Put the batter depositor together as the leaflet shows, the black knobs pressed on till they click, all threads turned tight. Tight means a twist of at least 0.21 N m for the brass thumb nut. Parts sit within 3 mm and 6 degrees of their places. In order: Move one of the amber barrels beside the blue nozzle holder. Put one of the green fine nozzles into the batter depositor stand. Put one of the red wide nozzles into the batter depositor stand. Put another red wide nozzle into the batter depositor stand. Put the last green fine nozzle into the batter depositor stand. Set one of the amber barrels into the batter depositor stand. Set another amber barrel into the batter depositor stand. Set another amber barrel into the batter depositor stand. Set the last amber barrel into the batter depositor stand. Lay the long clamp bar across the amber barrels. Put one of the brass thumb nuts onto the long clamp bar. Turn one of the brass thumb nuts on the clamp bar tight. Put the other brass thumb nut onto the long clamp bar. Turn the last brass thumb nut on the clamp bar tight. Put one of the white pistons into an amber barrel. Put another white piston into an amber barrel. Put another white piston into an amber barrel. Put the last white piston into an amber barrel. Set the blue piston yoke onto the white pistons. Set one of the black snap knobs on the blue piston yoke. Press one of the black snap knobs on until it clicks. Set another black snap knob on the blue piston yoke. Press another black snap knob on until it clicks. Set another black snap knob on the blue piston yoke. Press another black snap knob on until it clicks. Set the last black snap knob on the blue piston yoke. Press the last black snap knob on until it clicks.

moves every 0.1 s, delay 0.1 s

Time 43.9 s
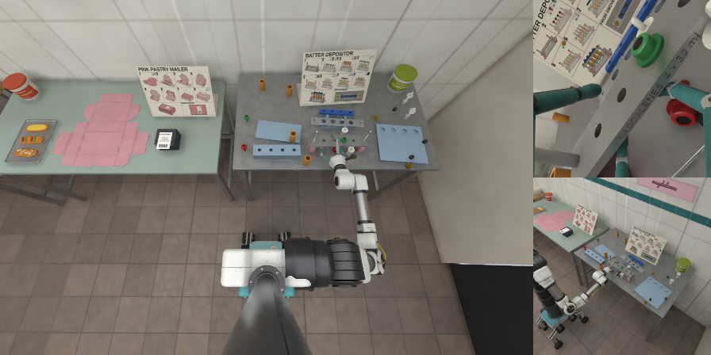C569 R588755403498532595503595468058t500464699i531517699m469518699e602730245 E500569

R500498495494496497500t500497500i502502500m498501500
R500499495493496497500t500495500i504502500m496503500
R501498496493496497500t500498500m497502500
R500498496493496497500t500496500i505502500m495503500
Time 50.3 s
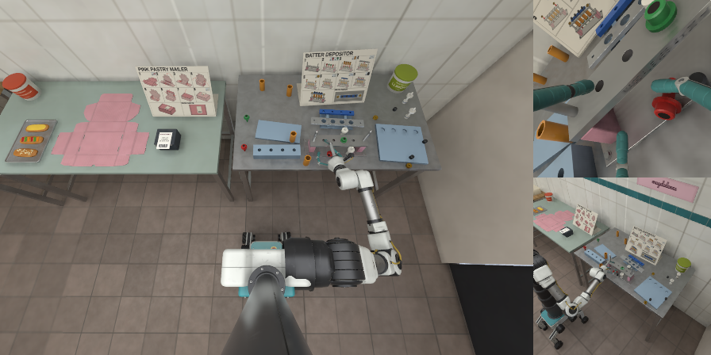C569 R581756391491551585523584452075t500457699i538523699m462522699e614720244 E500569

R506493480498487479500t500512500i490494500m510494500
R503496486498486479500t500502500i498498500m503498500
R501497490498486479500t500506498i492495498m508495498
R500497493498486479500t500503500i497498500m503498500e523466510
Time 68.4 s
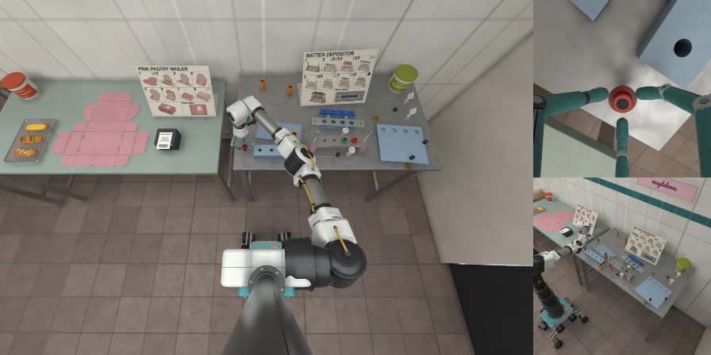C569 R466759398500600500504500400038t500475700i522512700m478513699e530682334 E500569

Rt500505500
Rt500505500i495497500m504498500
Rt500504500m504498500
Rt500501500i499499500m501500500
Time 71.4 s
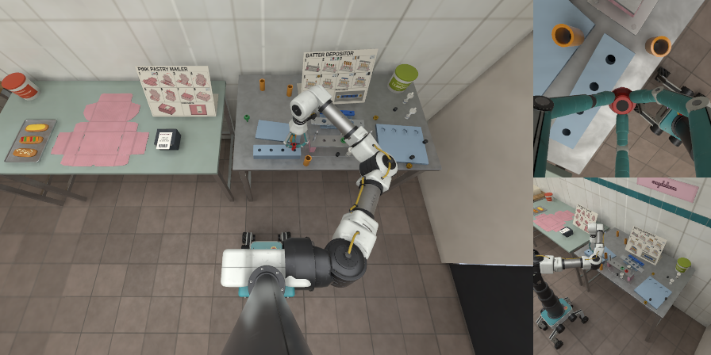C569 R535728383500600500504500400020t500484699i515508699m486508698e598672324 E500569

R564482519
R563483522
R562486526
R557499528
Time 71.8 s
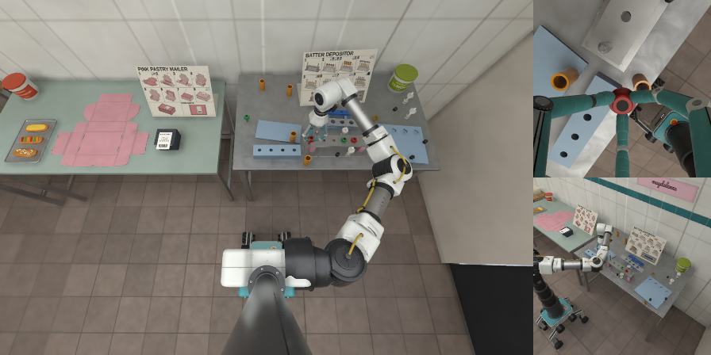C569 R556723389500600499504500400020t500484699i515508699m486508698e606668319 E500569

R551514529500500499500
R542529526500500498500
R533537522500500498500
R523533515500500498500t500511496i484491494m514492495
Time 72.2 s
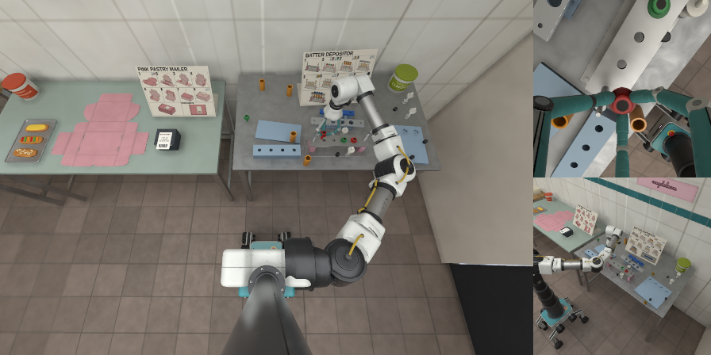C569 R572728399500600499504499400020t500484699i515508699m486508698e607666318 E500569

R514524510t500513496i482490493m516491494
R507513504t500509497i486492495m512494496
R503505501
hold
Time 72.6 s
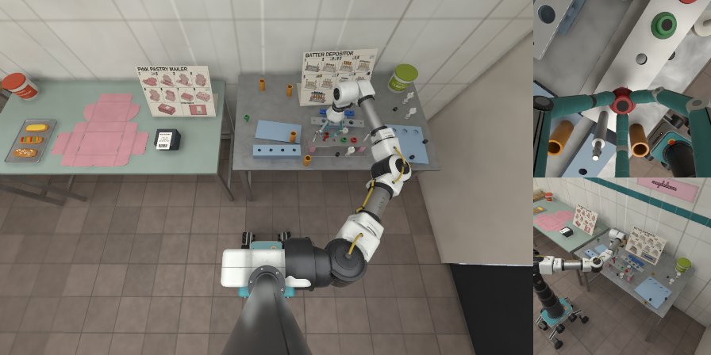C569 R577736402501600498504498400020t500484698i515508699m486509698e605669319 E500569

hold
hold
R498502499
R498505498
R498508498499500500500
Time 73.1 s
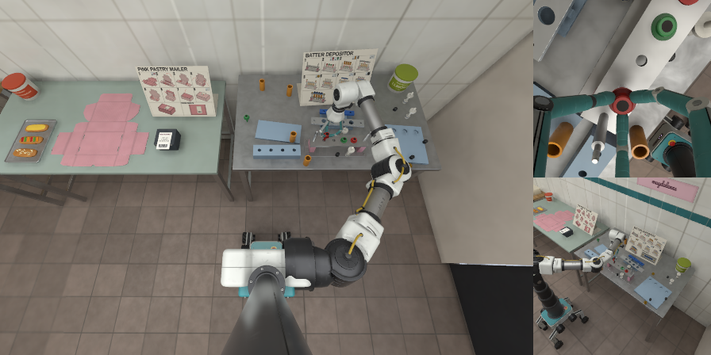C569 R578737402502600499504499400020t500484698i515508699m486509698e606669318 E500569

R498510499
R498514499
R499518499
R499520498
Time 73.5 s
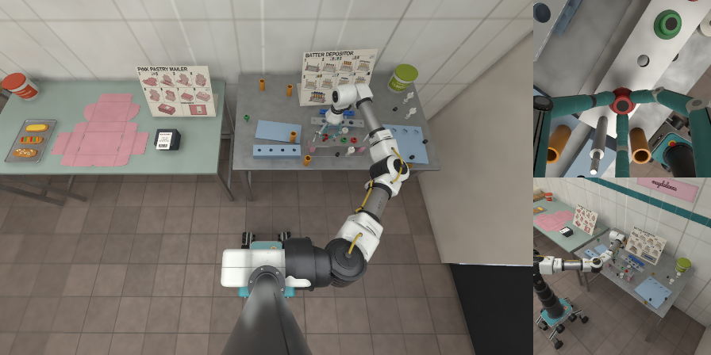C569 R578741402502600498504498400020t500484698i515508699m486509698e605670319 E500569

R499520498
R498516499
R498512499
hold
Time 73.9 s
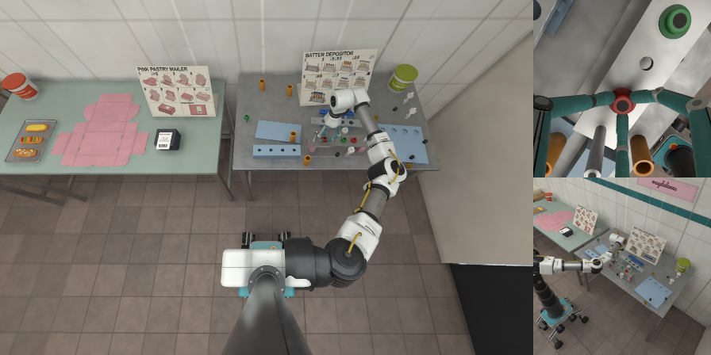C569 R578748402502600497504497400020t500484698i515508699m486509698e604673318 E500569

R499502499
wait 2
Rt500504499i493496498m506496498
Rt500499500i500500501m500500501
Ri501500500m499500500
Rt500499500i501501500m499501500
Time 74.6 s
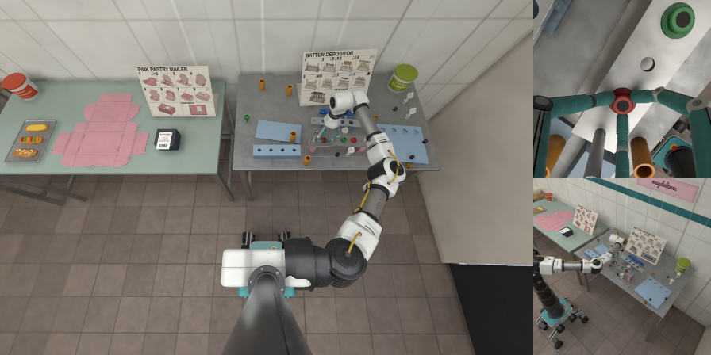C569 R578749402502600498504498400023t500483699i516509700m485509699e604674319 E500569

Rt500498500i502501500m498501500
Rt500497500i502501500m498501500
Rt500494500i505502499m494503500
Ri504502500
Rt500496500i503502500
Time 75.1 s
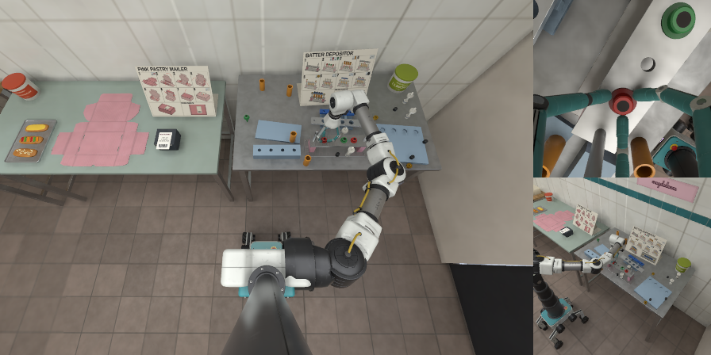C569 R578749402502600498504498400033t500478699i520511699m481512699e604674318 E500569

Rt500498501m499500501
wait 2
R499495498
R499490498501500501500
R499478498
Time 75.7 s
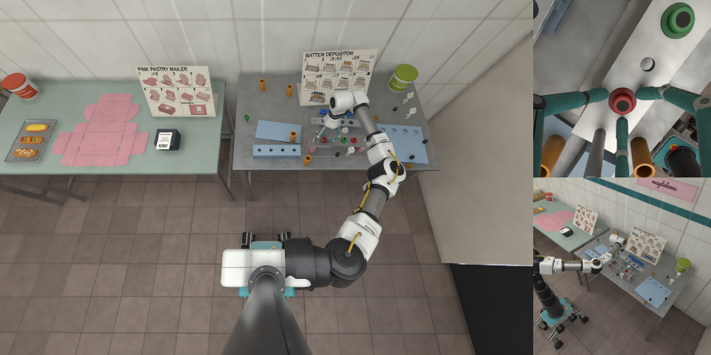C569 R578749402502600498504498400038t500475700i522513699m478512700e604674318 E500569

R499464498502500501500
R498450498
R495440498502500501500
R484440498
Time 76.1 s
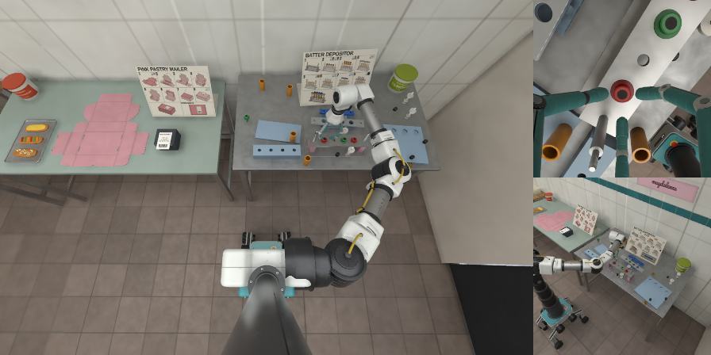C569 R577737402500600500504500400038t500475700i522513699m479512700e606670317 E500569

R468451497
R451467496
R439483495
R433496495
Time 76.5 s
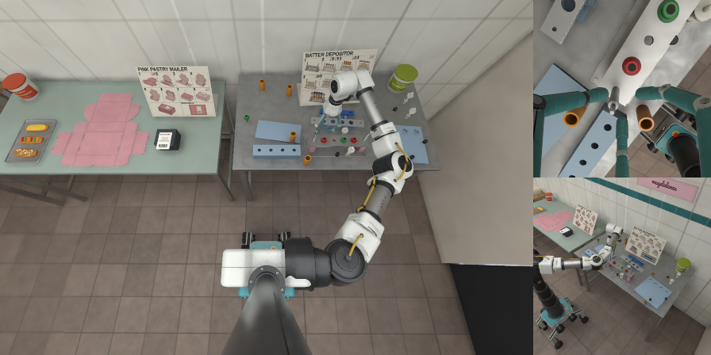C569 R567723402500600501504501400038t500475700i522513699m479512700e605664320 E500569

R431505495
R432514495
R433520495
R435525495
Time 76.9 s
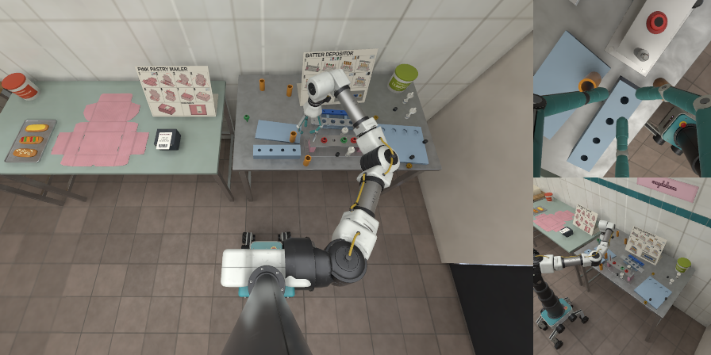C569 R546725400500600501504501400038t500475700i522513699m479512700e596666326 E500569

R436528495
R437530495
R436529495
R436529495
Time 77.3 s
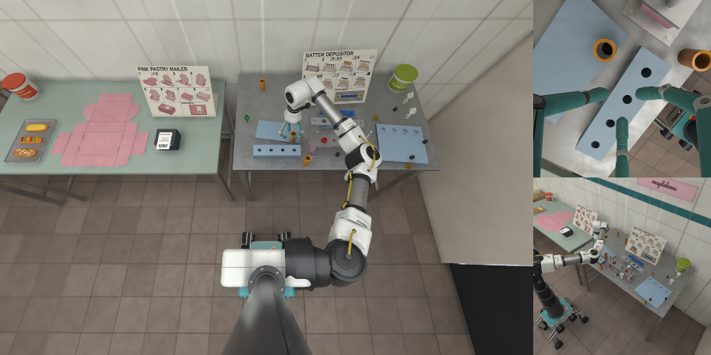C569 R525734399500600500504500400038t500475700i522513699m479512700e584670331 E500569

R437529495
R439528495
R443526496
R452522496
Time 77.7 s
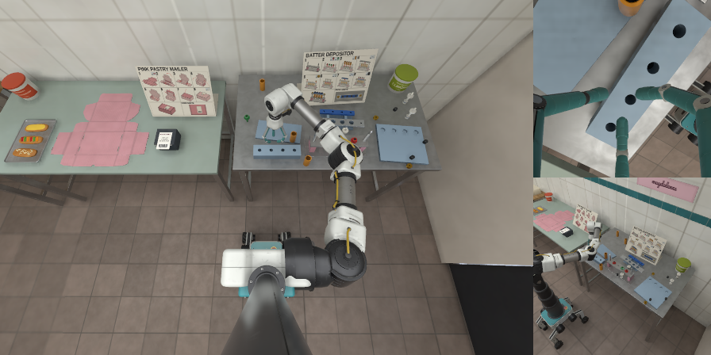C569 R505744398500600500504500400038t500475700i522513699m479512700e571675335 E500569

R465516497
R478509497
R489504498
hold
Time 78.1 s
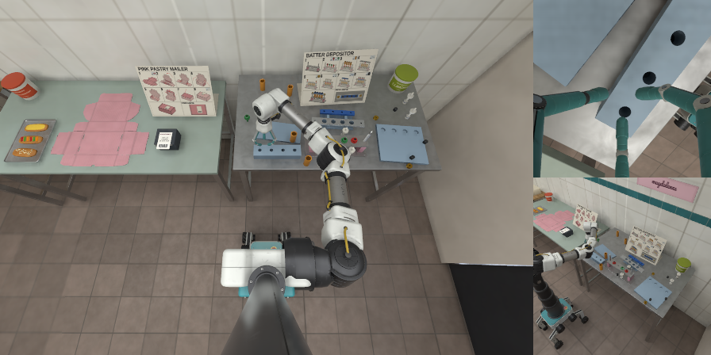C569 R495749398500600500504500400038t500475700i522513699m479512700e561677336 E500569

hold
hold
hold
B504496505
B512489513
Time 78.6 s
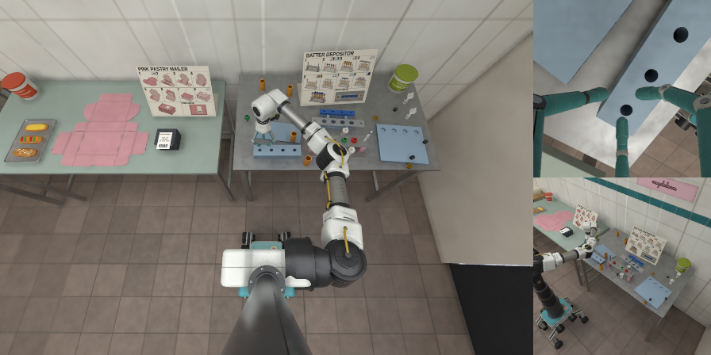C569 R494750398500600500504500400038t500475700i522513699m479512700e560678336 E500569

B521481522
B530473531
B537467539
B543462544
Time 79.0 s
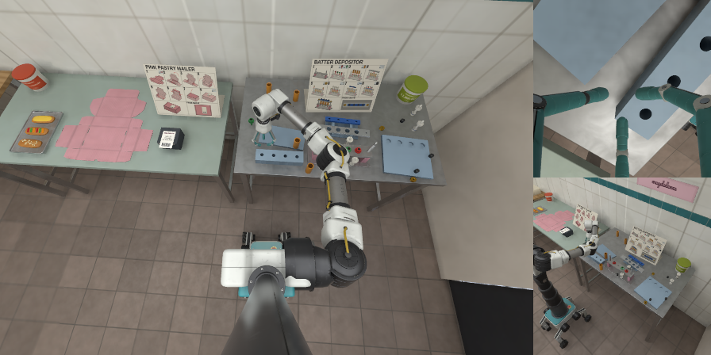C569 R496750398500600501504501400038t500475700i522513699m479512700e563678334 E500569

B547459549
B550457552
B551457553
B550458552
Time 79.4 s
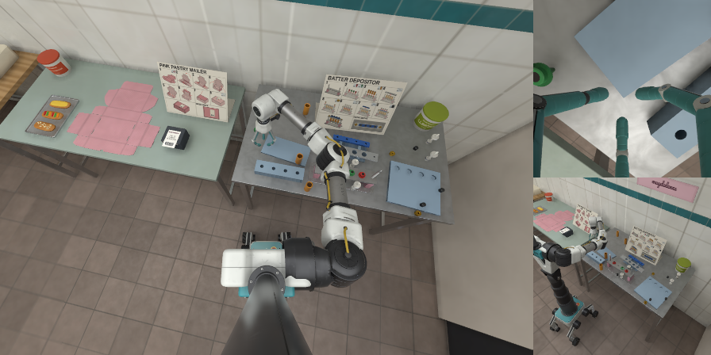C569 R494750398500600500504500400038t500475700i522513699m479512700e560678333 E500569

B548460549
B543463545
B537468539
B530474532
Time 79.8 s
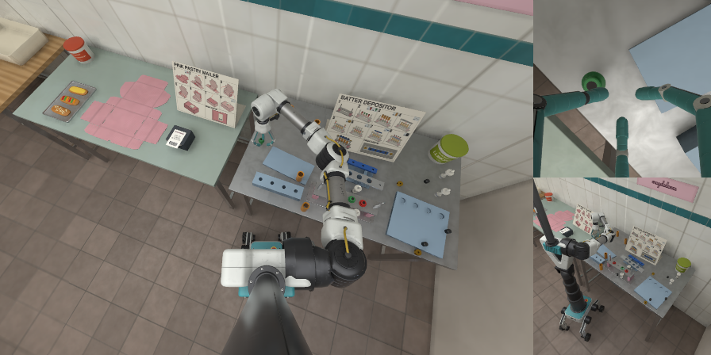C569 R493750397499600500504500400038t500475700i522513699m479512700e558678333 E500569

B522480523
B513488514
hold
hold
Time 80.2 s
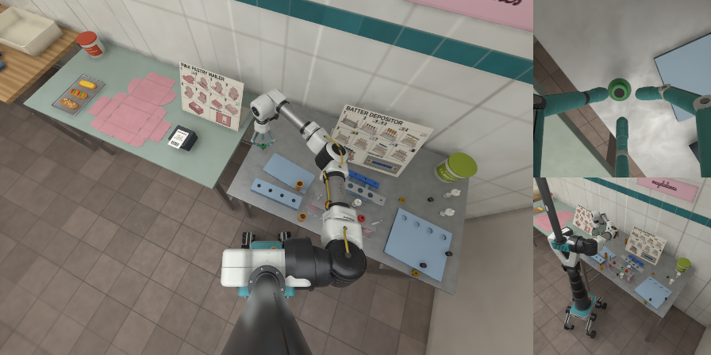C569 R492750397500600500504500400038t500475700i522513699m479512700e556677335 E500569

hold
hold
hold
hold
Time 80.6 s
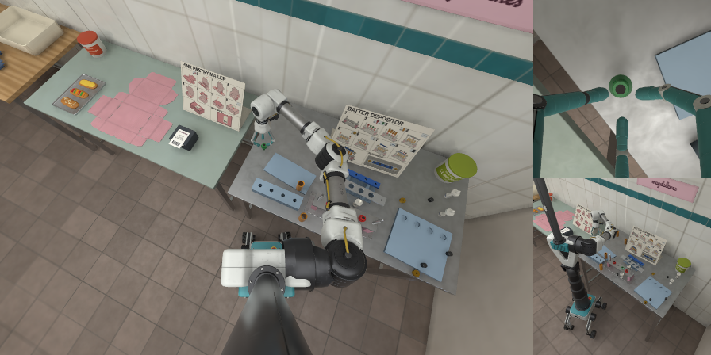C569 R494750397500600500504500400038t500475700i522513699m479512700e559677336 E500569

hold
hold
hold
R499499499500502500500
R500499499500503500500
